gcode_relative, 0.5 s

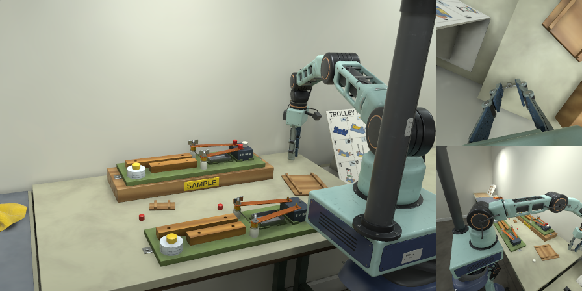R 689 -208 29, 0 -1 -100, -64 76 -1, 35. Base. Camera -602 723 627, 85 -40 -35, -41 -91 4

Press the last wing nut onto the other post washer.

G91 G1 X-0.7 Y0.0 Z21.1 A0.0 B0.0 C0.0 S25.9
